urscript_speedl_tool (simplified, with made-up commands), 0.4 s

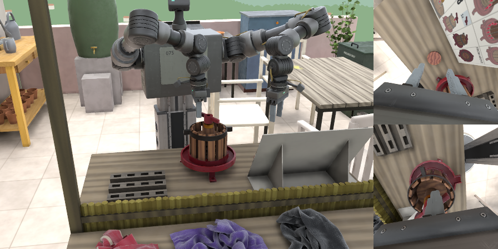R 41 567 1375, 1 100 0, -12 0 99, 0. L 356 574 1364, 0 100 0, -60 0 -80, 56. Base. Camera 802, -1 41 91, 100 2 0

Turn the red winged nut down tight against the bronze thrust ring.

right: speedl(in_tool([-0.174, -0.026, 0.004, 0.00, 0.00, 0.00]), a=5)
right: rq_move(254)
left: speedl(in_tool([0.000, 0.000, 0.000, 0.00, 0.00, 0.00]), a=5)
left: rq_move(126)
set_base([0.000, 0.000, 0.000])
